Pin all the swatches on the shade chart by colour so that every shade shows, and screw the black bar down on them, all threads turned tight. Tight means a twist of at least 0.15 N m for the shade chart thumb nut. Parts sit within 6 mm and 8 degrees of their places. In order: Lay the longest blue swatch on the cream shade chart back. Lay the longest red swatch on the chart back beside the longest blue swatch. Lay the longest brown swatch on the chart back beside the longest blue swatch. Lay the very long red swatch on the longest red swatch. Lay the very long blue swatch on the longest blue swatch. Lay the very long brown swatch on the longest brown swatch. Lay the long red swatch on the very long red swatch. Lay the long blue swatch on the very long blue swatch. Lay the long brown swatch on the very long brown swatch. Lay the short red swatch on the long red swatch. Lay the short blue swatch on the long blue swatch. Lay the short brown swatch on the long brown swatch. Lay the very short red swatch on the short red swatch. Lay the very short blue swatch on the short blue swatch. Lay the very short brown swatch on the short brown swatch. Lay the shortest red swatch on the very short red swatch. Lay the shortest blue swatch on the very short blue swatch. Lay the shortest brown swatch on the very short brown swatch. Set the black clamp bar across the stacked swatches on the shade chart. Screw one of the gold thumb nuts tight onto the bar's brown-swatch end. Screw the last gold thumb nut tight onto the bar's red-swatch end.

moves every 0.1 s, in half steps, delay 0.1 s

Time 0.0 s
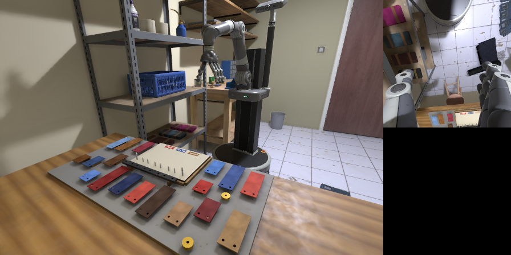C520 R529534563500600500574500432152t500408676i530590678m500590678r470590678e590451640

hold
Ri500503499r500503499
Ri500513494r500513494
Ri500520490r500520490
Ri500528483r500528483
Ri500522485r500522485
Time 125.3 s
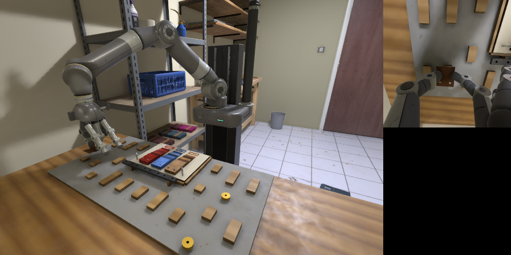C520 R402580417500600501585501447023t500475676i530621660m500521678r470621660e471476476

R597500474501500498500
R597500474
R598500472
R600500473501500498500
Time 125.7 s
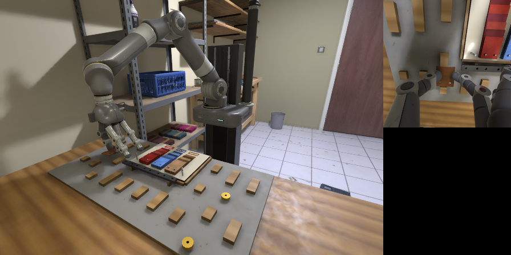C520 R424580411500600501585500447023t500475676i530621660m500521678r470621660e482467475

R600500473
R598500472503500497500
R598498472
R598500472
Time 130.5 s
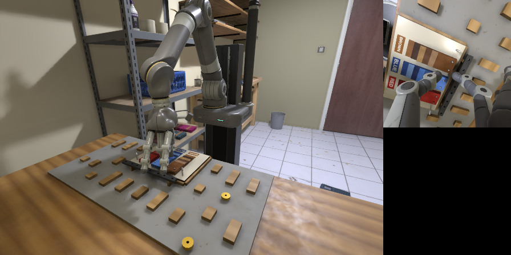C520 R477581393504600494470496405023t500476676i530625657m500522678r470625657e509457471

R484498497497594503500
R484498497498594504500
R484500497500594504500
R483500494500592504500
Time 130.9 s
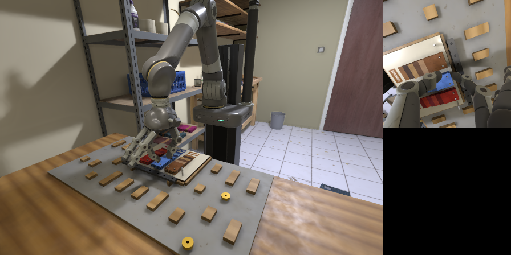C520 R473581393497600493414493449023t500476676i530625657m500522678r470625657e514456470

R483500494500594504500
R480500495502598505500
R480502495502600505500
R481502494503602503500
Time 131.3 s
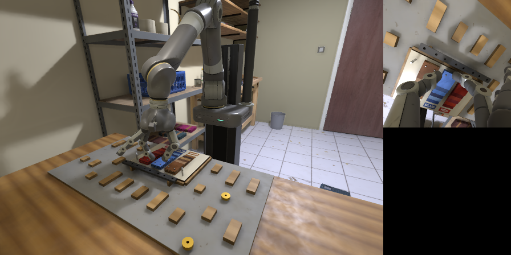C520 R469581392490599499402490520023t500476676i530625657m500522678r470625657e520458464

R480502495503602503500
R480502495504600502500
R480504495504596502500
R480504495504590502500
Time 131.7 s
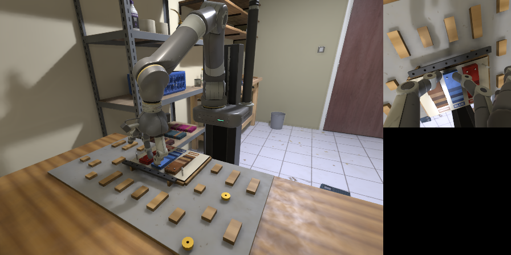C520 R465581391491599509444488582023t500476676i530625657m500522678r470625657e523464455

R482504496504584500500
R484506497503578499500
R484508497503572499500
R486508498503562499500
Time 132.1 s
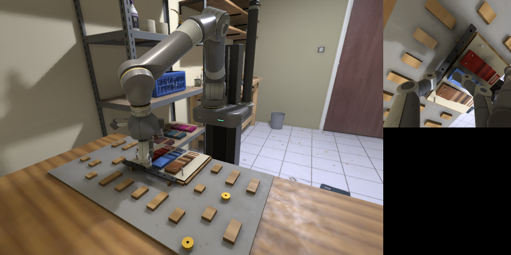C520 R461583390499599515504485599023t500476676i530625657m500522678r470625657e523472446

R486508498501554498500
R489508500501546498500
R491510500501536498500
R494510499500524500500
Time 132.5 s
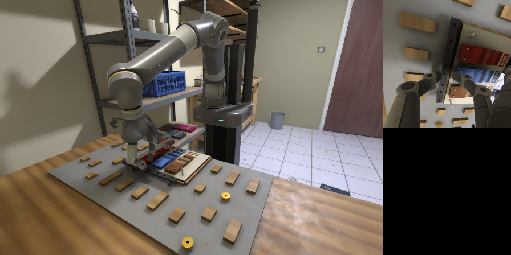C520 R459585390507599515542483589023t500476676i530625657m500522678r470625657e521477441

R498510499500514500500
R500510500500508500500
R500508500
R500508500
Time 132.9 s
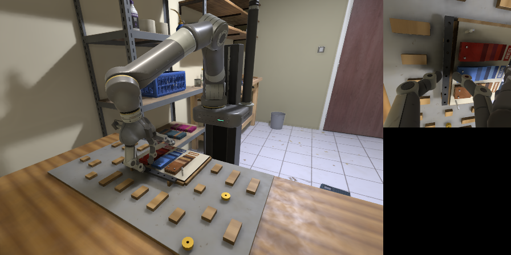C520 R458587390509599515551483584023t500476676i530625657m500522678r470625657e520479439

R500506500
R500506500
R499506502
hold
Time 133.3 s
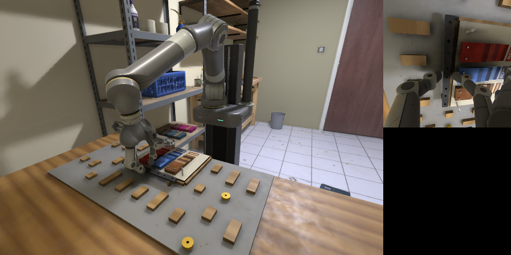C520 R458588390509599515551483584023t500476676i530625657m500522678r470625657e520479439

R500500500
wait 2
R500502500
hold
R500502500
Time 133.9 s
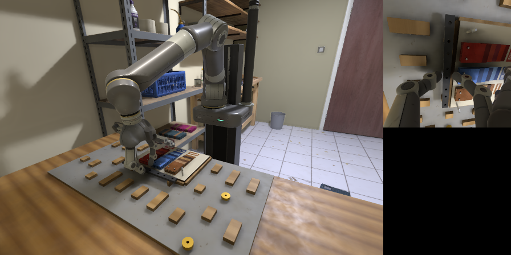C520 R458589390508599515551483584023t500476676i530625657m500522678r470625657e520480438

R500502500
hold
hold
hold
R500508500
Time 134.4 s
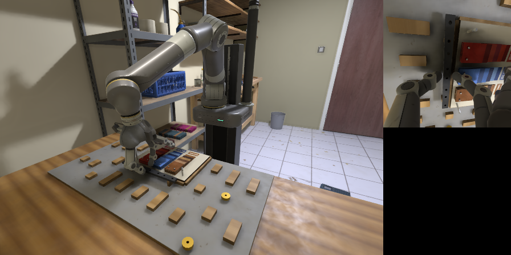C520 R458589390508599515551483584023t500476676i530625657m500522678r470625657e520480438

R500514500
R500514500
hold
R498502499
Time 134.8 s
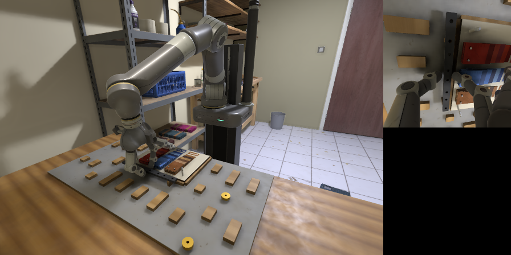C520 R458592390509599515551483584023t500476676i530625657m500522678r470625657e520481438

R497500497
R498502499
R501504503
hold
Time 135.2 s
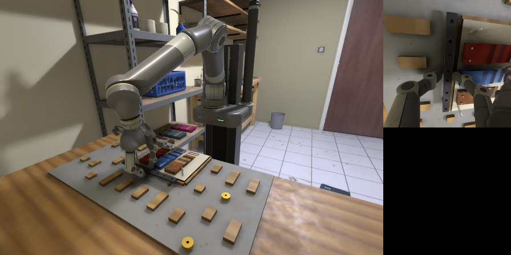C520 R458592390509599515551483584023t500476676i530625657m500522678r470625657e520481437

hold
Rt500504500m500495500
Rt500505500m500494500
Rt500505500m500494500
Rt500501500m500498499
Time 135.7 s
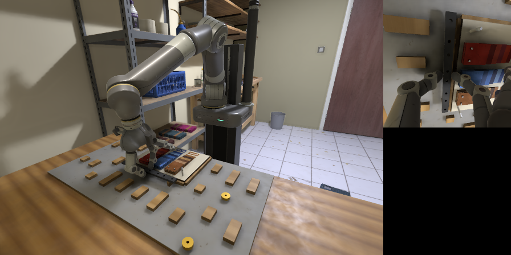C520 R458592390509599515551483584018t500478676i530625657m500519679r470625657e520481437

Rt500505498i500497503m500491496r500497502
Rt500510496i500494505m500483493r500493506
Rt500513494i500493506m500479491r500492506
Ri500492506r500492506
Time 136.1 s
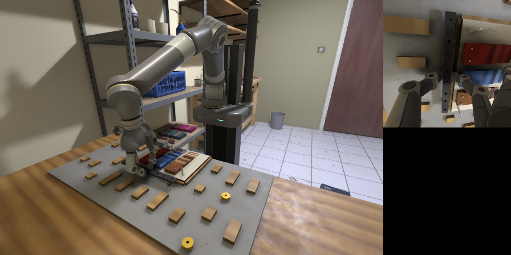C520 R458592390508599515551483584015t500479676i530622659m500517678r470622659e520481437

Rt500513495i500492506r500492506
R500498500i500492506r500492505
R500492500i500492505r500492505
R500478500i500492505r500492505
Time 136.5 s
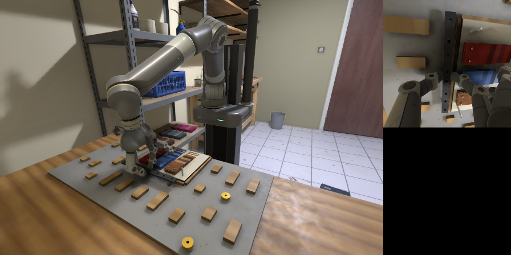C520 R458592390509599515551483584013t500480675i530613666m500517678r470612666e520481437

R503464503i500492505r500493504
R512452512500502500500i500492505r500493504
R524446524i500492504r500493504
R533466533i500493503r500494503
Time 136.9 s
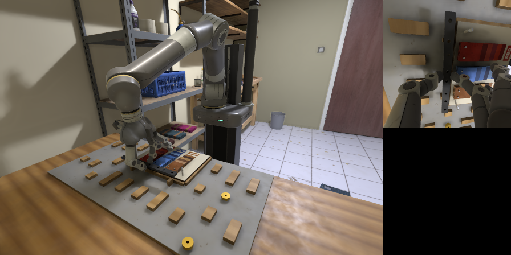C520 R459585391508599514551483584013t500480675i530603672m500517678r470603672e522477440

R536492536i500494503r500494503
R525510527
R513512515
R506508505501502498500
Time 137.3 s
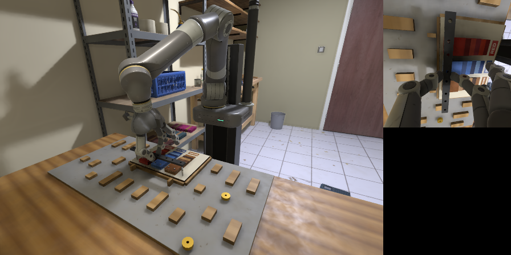C520 R466582398508599514552484584013t500480675i530596676m500517678r470596675e527470447

R502502501
hold
hold
hold
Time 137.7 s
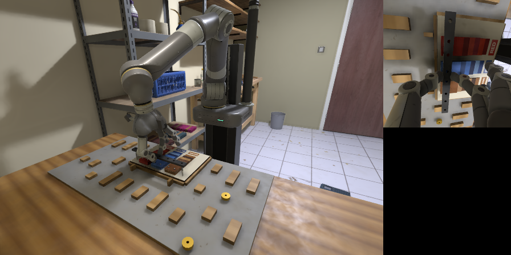C520 R466583398509599514552483584013t500480675i530595676m500517678r470595676e527470446

R500506500497498503500
R500512500495498506500
R502514501
R502512501
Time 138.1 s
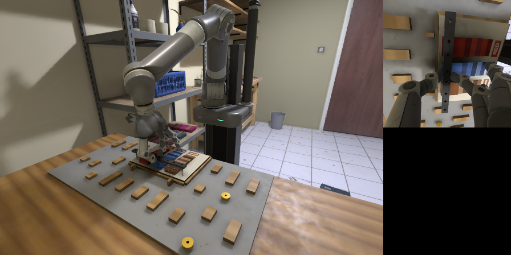C520 R466585398506599512552486584013t500480675i530595676m500517678r470595676e528470447

R500512500
R500512500
R500510500
R500508500
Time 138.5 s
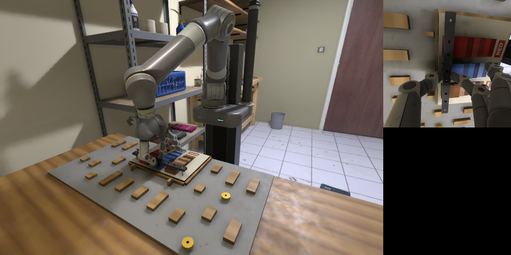C520 R467587398506599512552486584013t500480675i530595676m500517678r470595676e528471446

R499506502
hold
R497504501
R498504499
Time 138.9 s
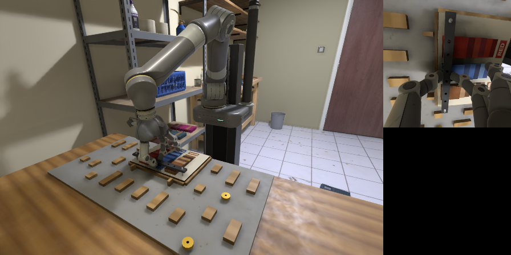C520 R466588398506599512552486584013t500480675i530595676m500517677r470595676e528471446

R500502500
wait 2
Rt500507498m500490497
Rt500501500m500499500
Rt500499500m500501500
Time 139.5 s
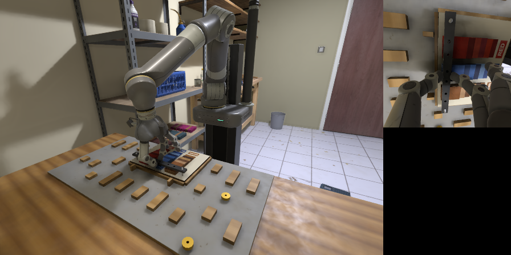C520 R466588398506599512552486584014t500480676i530595676m500517677r470595676e528471445

Rt500498499m500503500
Rt500497499m500504500
hold
Rt500498500m500504501
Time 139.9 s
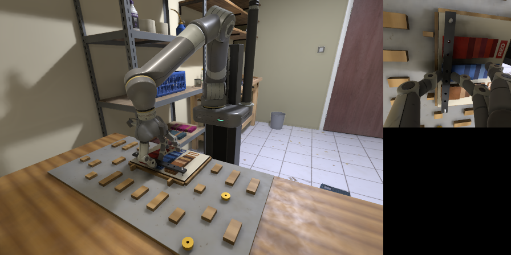C520 R466589398506599512552486584018t500477675i530595676m500518677r470595676e528471445

Rt500499500
Rt500501500m500504501
R500500500
R500496500
R500492500m500503501
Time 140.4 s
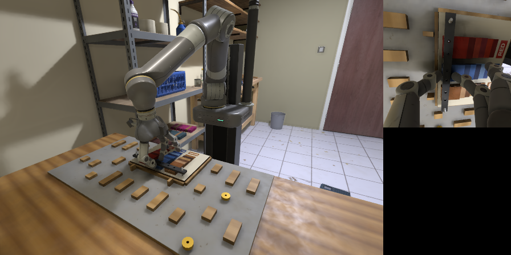C520 R466589398506599512552486584022t500476675i530595676m500521677r470595676e528471445

R500488500t500494500i500513493m500507500r500513493
R500486500i500519489m500506500r500520489
R500482500500496500500t500494501i500523485
R503476497500492500500i500516489r500514490
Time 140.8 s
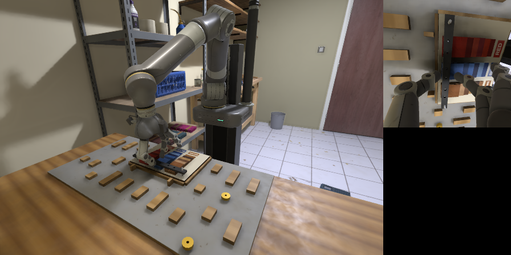C520 R466586398506599512552486585032t500472675i530609669m500528678r470610668e528470446

R515472491498472499500i500511491r500511491
R528474482497442501500t500499500i500507495r500509493
R538482475497420501500
R544488471498406499500r500502498
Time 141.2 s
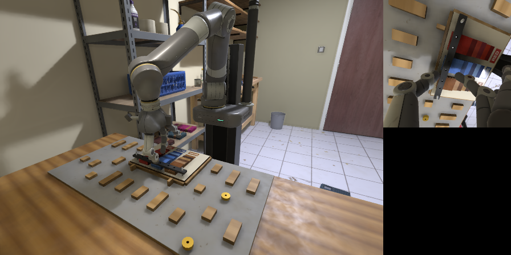C520 R471580395502599512523488597035t500470676i530623658m500528678r470624658e529467450

R544492470498400499500
R546496470498398499500
R549498469496398498500r500501499
R546498470496398498500
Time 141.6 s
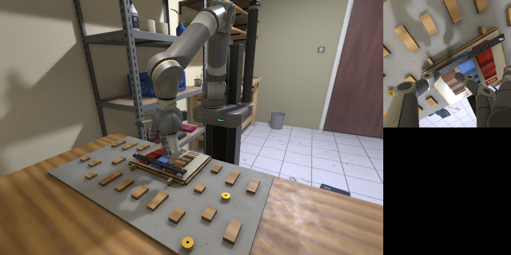C520 R481579389494599509449489585036t500470676i530624657m500529678r470624657e531463455

R546498470499398497500
R546500470499398497500
R544500470500398496500
R544500470500398496500
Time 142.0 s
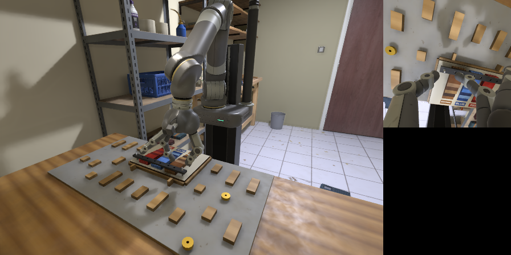C520 R491579382492600502403491524036t500470676i530624657m500529678r470625657e530460459

R544500470500398496500
R544500470500398496500
R544498470502398496500
R544500470502398496500
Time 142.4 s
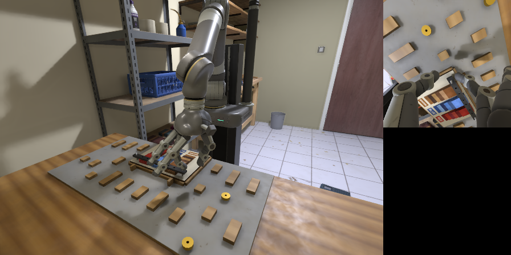C520 R501579375495600497415494448036t500470676i530624657m500529678r470625657e527460460

R545500468502398496500
R544502470503398499500
R544504470503396499500
R544506470503398499500
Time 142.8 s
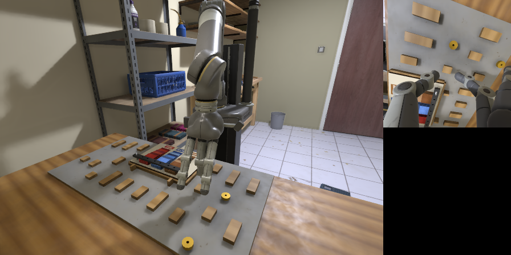C520 R511579368499600497477497403036t500470676i530624657m500529678r470625657e523462457

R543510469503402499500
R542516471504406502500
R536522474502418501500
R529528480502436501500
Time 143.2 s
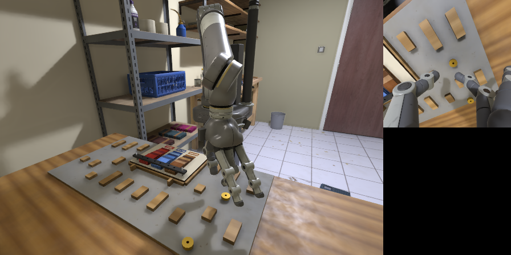C520 R520582362500600500549500413036t500470676i530624657m500529678r470625657e520467451

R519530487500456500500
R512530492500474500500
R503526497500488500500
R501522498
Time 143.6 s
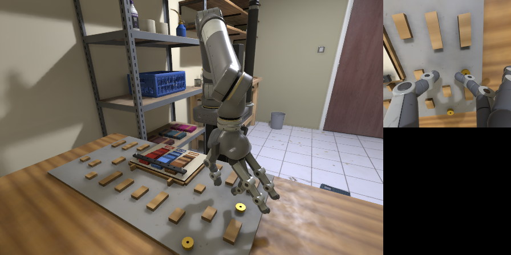C520 R524588359500600500572500431036t500470676i530624657m500529678r470625657e519472446

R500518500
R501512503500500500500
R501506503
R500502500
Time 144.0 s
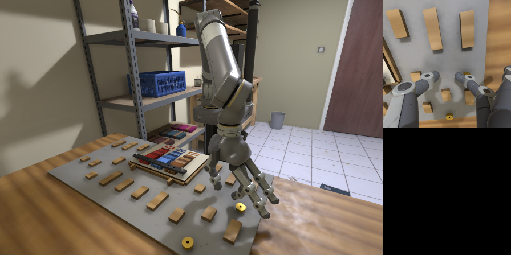C520 R524592359500600501573500432036t500470676i530624657m500529678r470625657e519473445

hold
hold
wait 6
R500488500500488500500
R502476496500474500500
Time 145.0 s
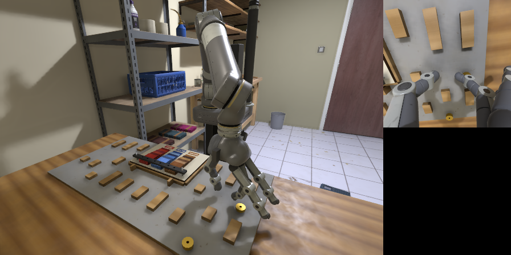C520 R524592359500600500574500432036t500470676i530624657m500529678r470625657e519474444

R512472483500470500500
R521476468500470500500
R531490455500470500500
R532504453500472500500
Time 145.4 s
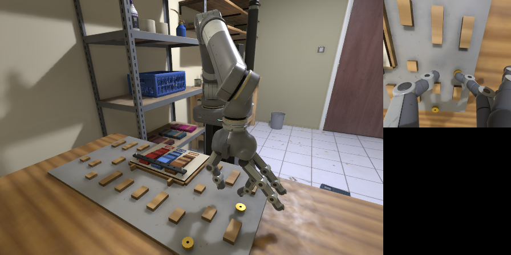C520 R527586354500600500587500451036t500470676i530624657m500529678r470625657e519474444

R525518465500472500500
R515524481500472500500
R505522494498482499500
R501518498
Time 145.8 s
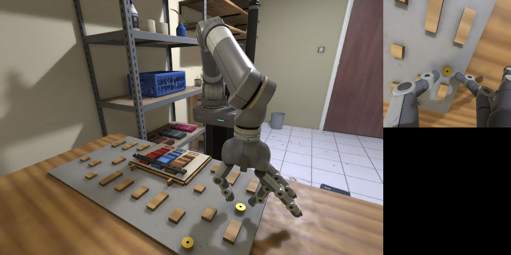C520 R532590348500600501595500470036t500470676i530624657m500529678r470625657e520481437

hold
hold
hold
hold
hold
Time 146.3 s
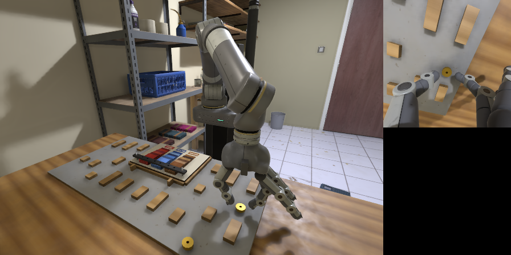C520 R532592348500600500596500471036t500470676i530624657m500529678r470625657e519482437

R500512500
R499522502t500504500m500496500
R499522502t500505500m500495500
R500512500t500505500
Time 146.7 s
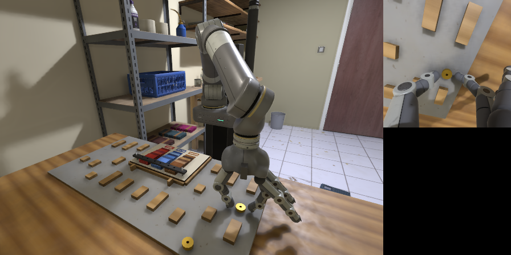C520 R532595348500600500596500471032t500471676i530624657m500527678r470625657e519483436

R500504500t500505500m500495500
Rt500505500m500495500
Rt500505500m500495500
R502502501500500500500t500501500m500499500
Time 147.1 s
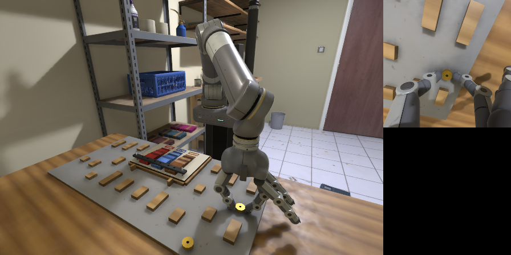C520 R532596348500600500596500471023t500475676i530624657m500522678r470625657e519483436

R502500501t500503499i500499501m500495498r500499502
R502498501t500506498i500494505m500491497r500495504
R500492500t500508497i500493506m500488496r500493506
R500484500i500492506m500489496r500492506
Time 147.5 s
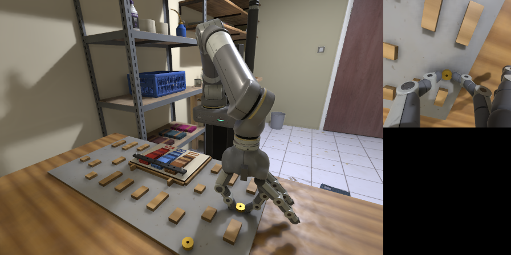C520 R532595348500600500596500471021t500476676i530621660m500520678r470622659e519483436

R500474500t500509497i500492506m500489496r500492506
R497468501i500492506r500492506
R494462504500496500500i500492505r500492505
R490458508500490500500i500492505r500492505
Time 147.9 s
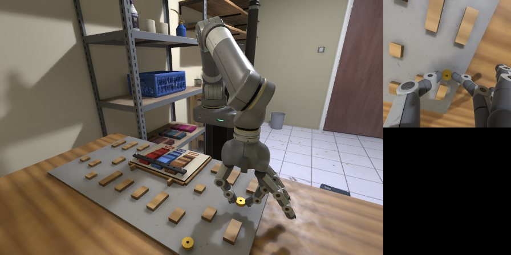C520 R532590348500600500596500471020t500477676i530612667m500520678r470612666e519481437

R482456516500484500500i500492505r500492505
R474460523500478500500i500492505r500492505
R467470529502472501500i500492504r500492505
R463478534502468501500i500495502r500491504
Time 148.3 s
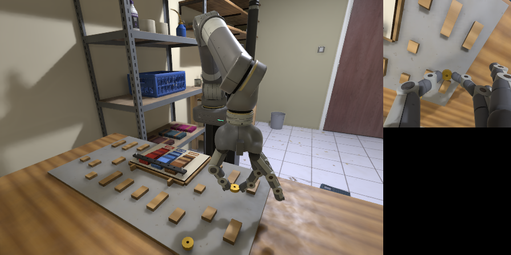C520 R527581352500600499599500485020t500477676i530602673m500520678r470603672e517476443

R460486535502466501500i500497501
R460490535500464500500i500496502r500496502
R460496535501464498500
R459496536501464498500
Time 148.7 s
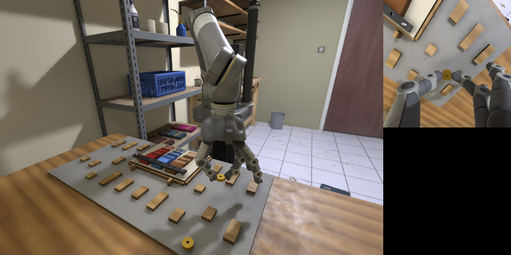C520 R519578359500600499599500512020t500477676i530596676m500520678r470595676e512470449

R458498536502464501500
R458498536502464501500
R459502536500464500500
R459500536500464500500
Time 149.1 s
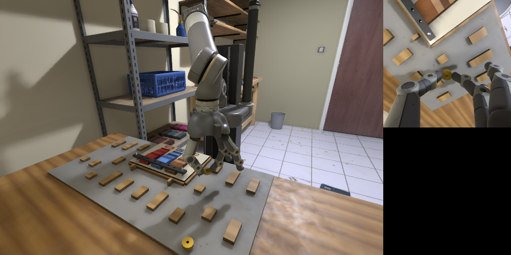C520 R509578367500600500592500539020t500477676i530594677m500520678r470595676e507467456

R460500535502466501500
R461502533502468501500
R464502530500470500500
R468502527500472500500
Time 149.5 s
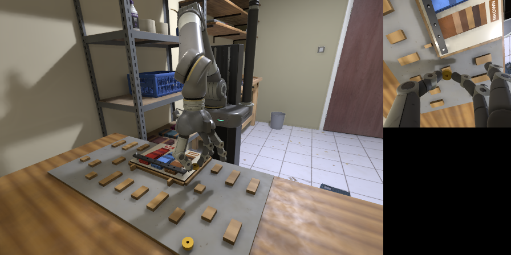C520 R501578375500600500579500562020t500477676i530594677m500520678r470595676e502464462

R472504523500476500500
R478506521502480501500
R482506516500486500500
R488506512500490500500
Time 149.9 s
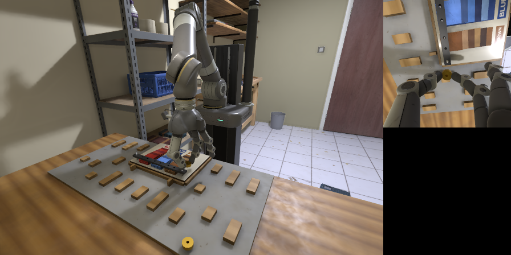C520 R495579380500600500567500575020t500477676i530594677m500520678r470595676e500463466

R492506507500494500500
R497506503500496500500
hold
hold
